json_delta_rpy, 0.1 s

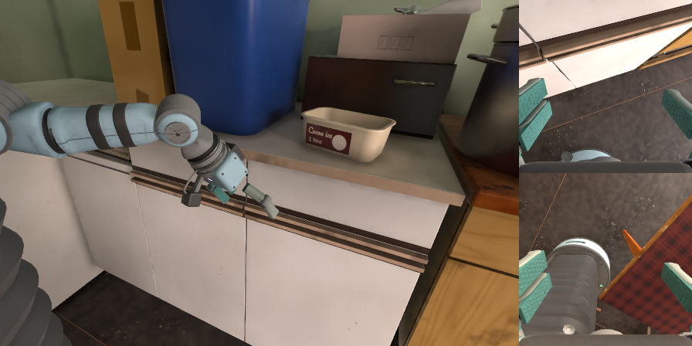R 454 -212 900, 0 0 -100, 0 -100 0, 120. L 462 305 799, 51 24 -83, 59 -80 13, 120. Camera 396 -144 1097, 16 88 -45, 99 -17 3

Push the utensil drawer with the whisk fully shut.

{"done": true}
